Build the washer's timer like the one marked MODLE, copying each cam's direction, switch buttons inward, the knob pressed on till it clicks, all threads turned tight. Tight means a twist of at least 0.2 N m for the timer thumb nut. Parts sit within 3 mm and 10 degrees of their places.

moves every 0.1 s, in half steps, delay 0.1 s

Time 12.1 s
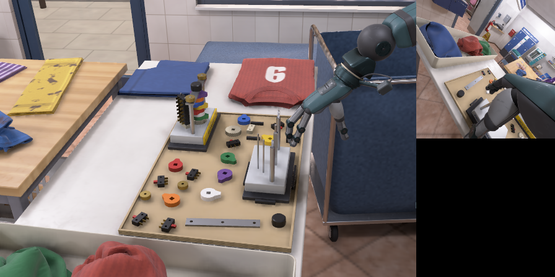C531 R554654494500600499401500490096t515488623i521606624m504606625e666575511

hold
R500496500
R500488500e500488500
R500476500e500474500
R500464500e500462500
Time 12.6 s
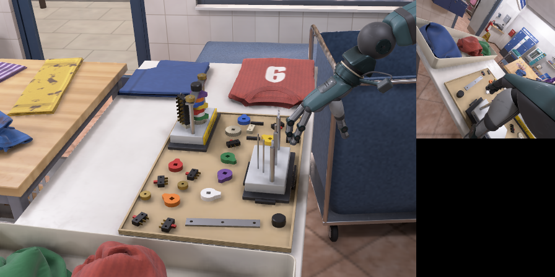C531 R554652494500600499401500490096t515488623i521606624m504606625e667574511

R500454500e502458499
R500444500e504456500
R500450500e503456501
R500456500e500456500
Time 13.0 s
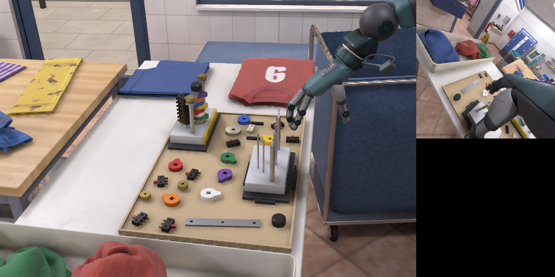C531 R554641494500600499401500490096t515488623i521606624m504606625e667566511

R500456500e500456500
R500454500e500456500
R500456500e500456500
R500460500e500456500
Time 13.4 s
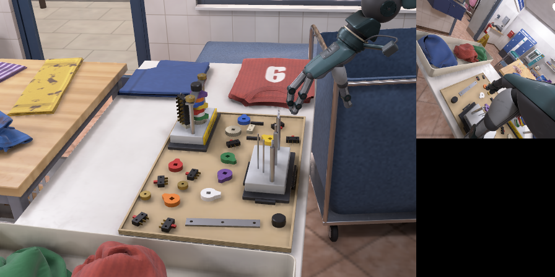C531 R554632494500600499401500490096t515488623i521606624m504606625e667557511

R500456500e500456500
R501456502e500456500
R501458502e500456500
R500458500e500456500
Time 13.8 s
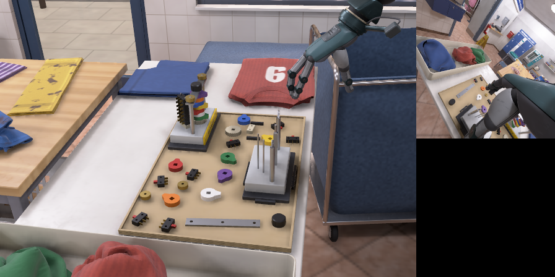C531 R554623494500600499401500490096t515488623i521606624m504606625e667548511

R500456500e500456500
R500456500e500456500
R500458500e500456500
R500464500e497456499
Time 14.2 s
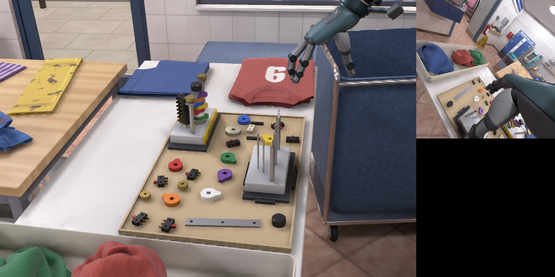C531 R554614494500600499401500490096t515488623i521606624m504606625e667538511

R500476500e496462500
R500488500e497480499
hold
hold
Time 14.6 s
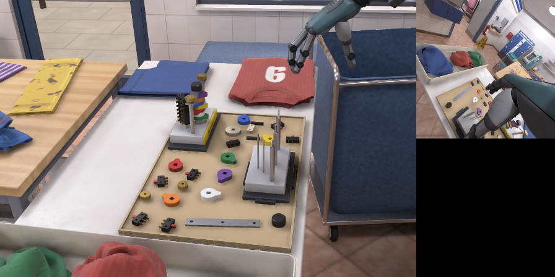C531 R554610494500600499401500490096t515488623i521606624m504606625e666531511

hold
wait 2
Ri498500500m500487500
Ri496500500m500461491
Ri495500500m501443468
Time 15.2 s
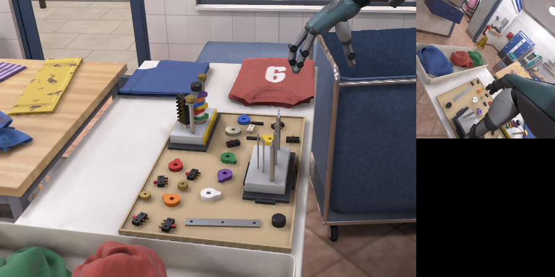C531 R554610494500600499401500490096t515488623i520606624m504600625e667531511

Ri496500500m502452453
Rm502475458
Rm501493477
hold
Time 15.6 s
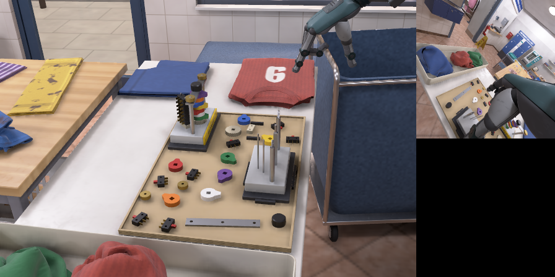C531 R554610494500600499401500490072t515488623i516605624m506544578e667531511

hold
R497498534499510498500t500509501i500486501
R493498570500522496500t500511501i500483501
R494496604500532494500t500515501i500485501
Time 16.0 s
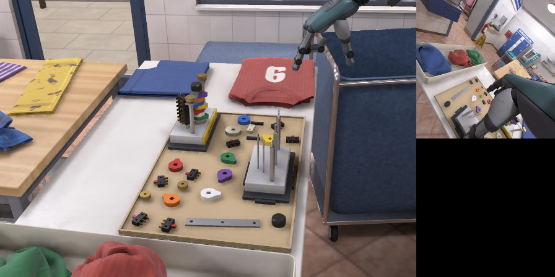C531 R554609498501600499400501495063t515492624i516598625m506544575e667531510

R501496626500538494500t500512500i500487500
R511494639500542494500t500512500i500494500
R520494644499544492500t500512500i500495500
R530496644499544492500t500506500i500496500
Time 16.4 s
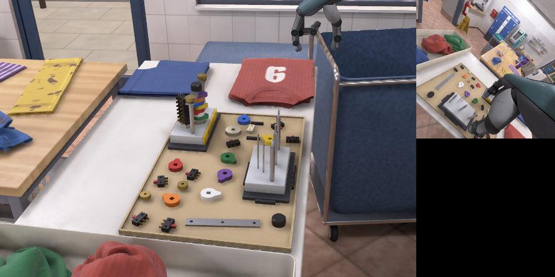C531 R555608522505600497403506522041t515507624i516583625m506544575e665531506

R541496643499544492500t500504500
R553494640497544493500t500498500i499500500
R563494638497544493500t500508499i500492499m500500498
R573496632498542494500t500502500i500499500m500500499
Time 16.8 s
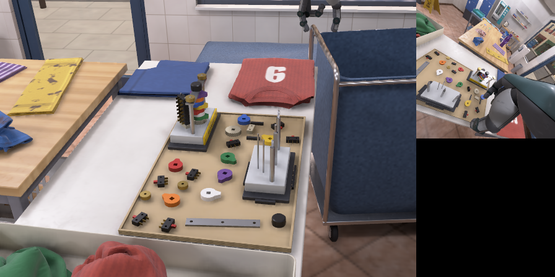C531 R563607549509599491415512551035t515512624i515580625m506544575e662531503

R583496625498542494500t501508499i501491499m500500499
R594494619495544493500t500499500i500503500m500500501
R602496613495544493500
R610496606495544493500
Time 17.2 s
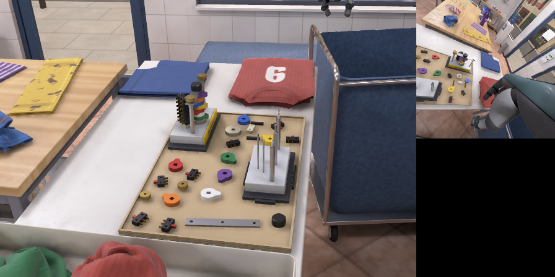C531 R579606573509598485435517574027t516517624i516576625m506544574e658530501

R619496597496544495500
R625494586494544496500
R630494577494544496500
R637496568494544496500
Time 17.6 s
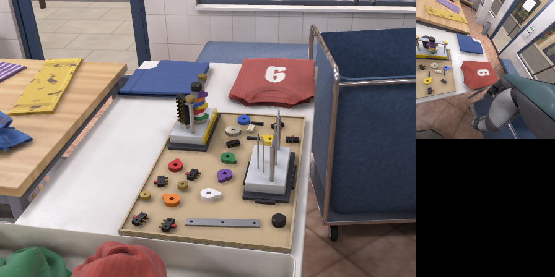C531 R602605590505597478461523589031t515515624i515579625m506544574e654530501

R642496559494544496500
R646496547492544497500
R649496535492544497500
R651496523493544499500
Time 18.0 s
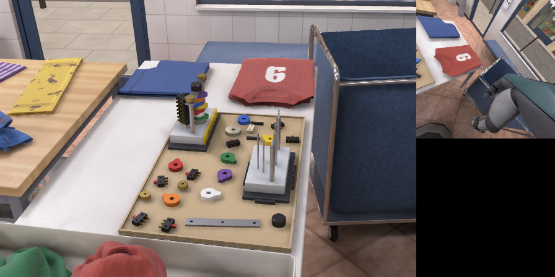C531 R629605601499596471492528596031t515515624i515579625m506544574e651530502

R653496511493542499500
R650496500493542499500
R641496490494540500500
R617496485494534500500
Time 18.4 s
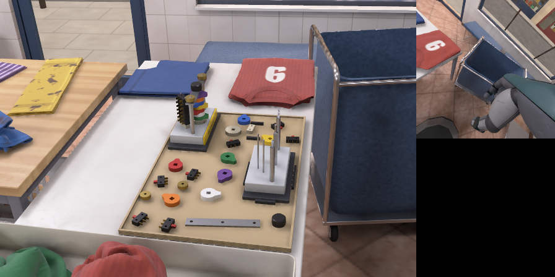C531 R657604602489594468521533592031t515515624i515579625m506544574e649530504

R589496484496524500500
R556498489497514499500
R530500494
R514500496500502500500
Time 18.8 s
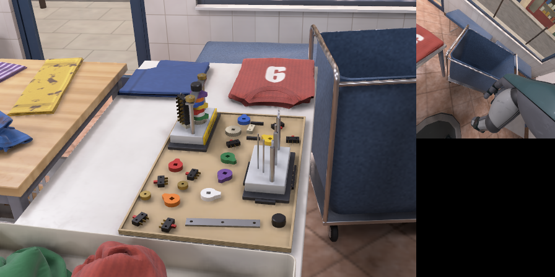C531 R671603600484593468534536587031t515515624i515579625m506544574e649530506

hold
hold
hold
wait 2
B500500503
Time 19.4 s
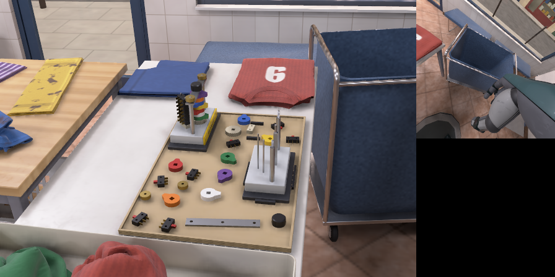C531 R672603599484593468535536587031t515515624i515579625m506544574e649530506

B500500509
B500500517
B500500525
B500500532
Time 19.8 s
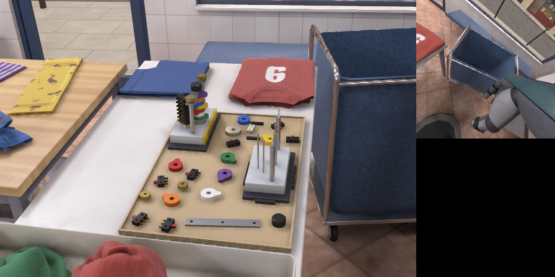C531 R669603600485593467532536588031t515515624i515579625m506544574e649530506

B500500538
R498500501 B500500543
B500500549
B500500556
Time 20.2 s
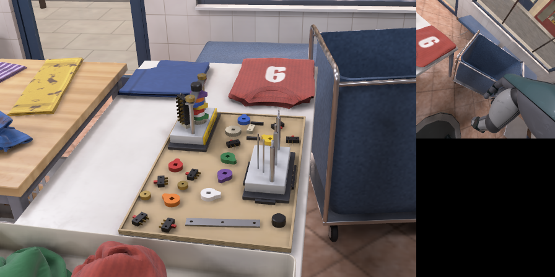C531 R658603600489593466522536591031t515515624i515579625m506544574e648530504

B500500561
B500500565
B500500570
B500500575
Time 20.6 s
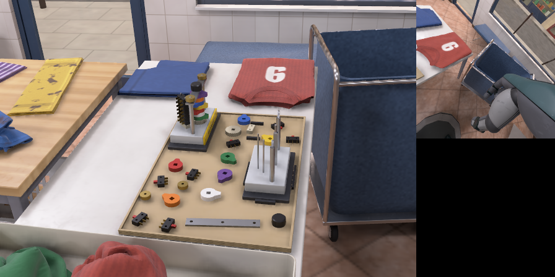C531 R640603597495593464505536593031t515515624i515579625m506544574e648530502

R499500498 B500500578
B500500581
B500500583
B500500585
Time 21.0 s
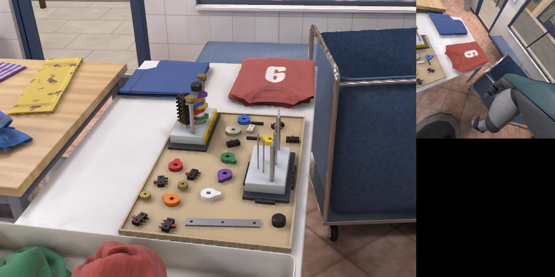C531 R619603589503593464484536592031t515515624i515579625m506544574e648530498

B500500587
B500500588
B500500588
B500500588
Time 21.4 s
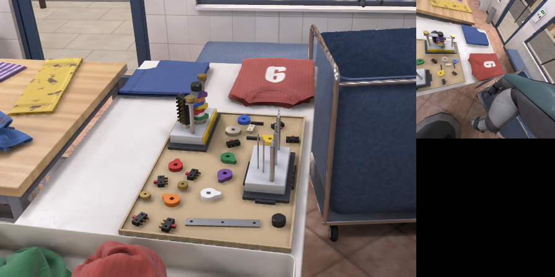C531 R598603575512593466461536585031t515515624i515579625m506544574e650530495

B500500587
B500500585
B500500583
B500500581
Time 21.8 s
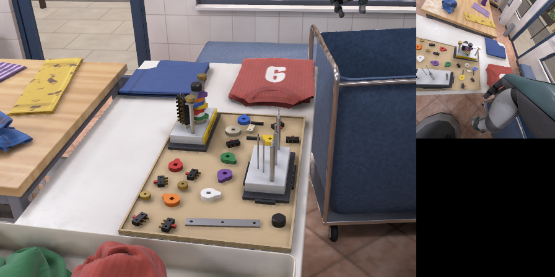C531 R581603557520593470441536572031t515515624i515579625m506544574e652530492

B500500577
B500500573
B500500569
B500500565
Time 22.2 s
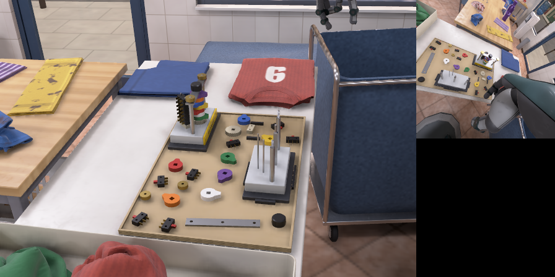C531 R571603538526593476426536558031t515515624i515579625m506544574e654530489

B500500560
B500500554
B500500548
B500500542
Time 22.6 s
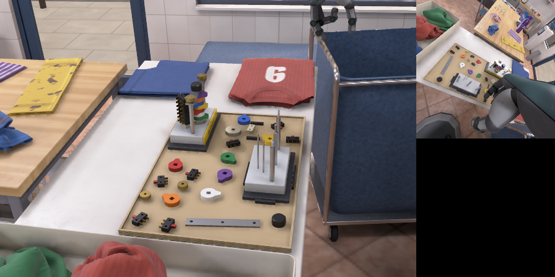C531 R566603521530593480418536544031t515515624i515579625m506544574e657530488

R498500501 B500500536
B500500529
B500500522
R501500502 B500500515
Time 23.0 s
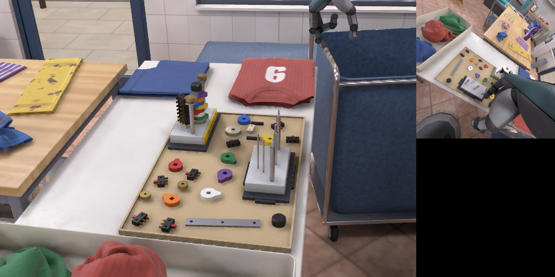C531 R565603512532593483414536536031t515515624i515579625m506544574e658530488

B500500508
B501500500
B505500488
B510500473
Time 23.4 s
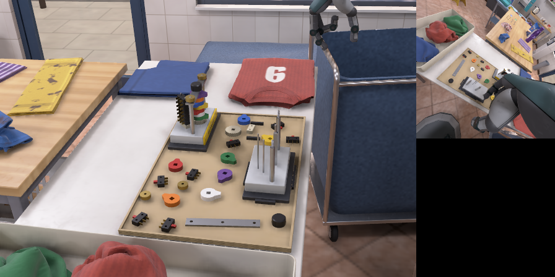C531 R565603510532593484413536534031t515515624i515579625m506544574e658530487

R499500498 B516499458
B520499446
R498500501500502500500 B524499437
B527498430
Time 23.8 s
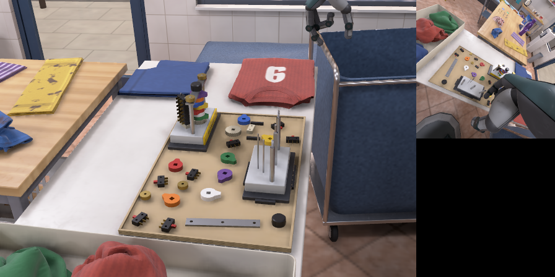C531 R563603517530593480418536545031t515515624i515579625m506544574e654530483

B529498424
R500500500 B529498423
B529498425
B528498428
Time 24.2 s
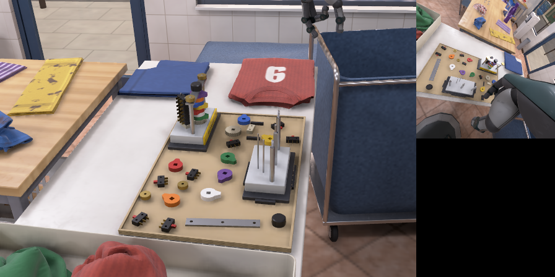C531 R562603528524593474431536563031t515515624i515579625m506544574e643530476

B526498435
B522499444
B517499455
B512499468
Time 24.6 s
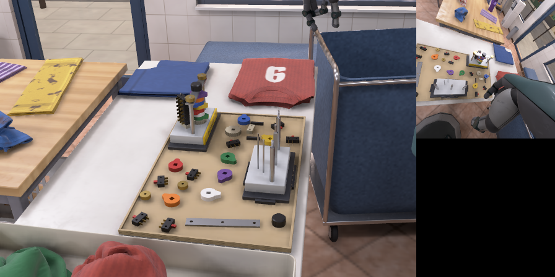C531 R562603538519593470443536574031t515515624i515579625m506544574e633530471

B507499481
R500500500
R499500498500498500500
hold
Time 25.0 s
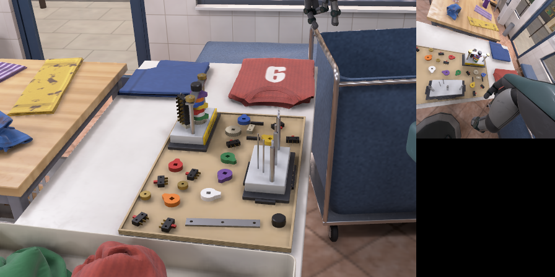C531 R563603540518593469447536577031t515515624i515579625m506544574e629530470

hold
hold
R489524511t500502500i500498500
R476550525501502502500t500507500i500494500m500500498
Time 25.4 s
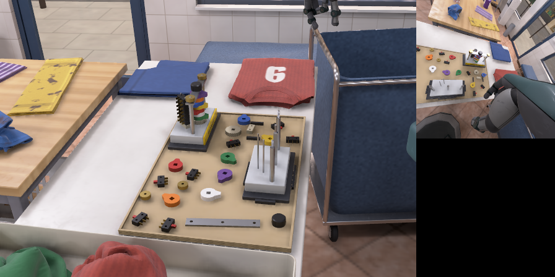C531 R563603540518593469446536576031t515515624i515579625m506544574e629530470

R462578538t500502500i500498500m500500499
R455594547502504504500t500499500i500501500m501500500
R452604551504504505500m500500501
R450606552505506507500
